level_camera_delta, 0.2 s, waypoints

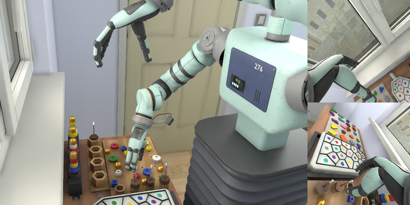R -12 570 706, 0 100 0, -40 0 -92, 44, tips 13 11 105, 20 67 105, 6 67 105. L -45 174 528, 0 100 0, 93 0 37, 81, tips 13 10 103, 18 -89 104, 3 -90 105. Base. Camera 705, 3 45 89, 100 -8 0

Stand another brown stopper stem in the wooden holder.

R500504500500500500499t500501500i500500500m500500500 L500500500500500500500 B501500500
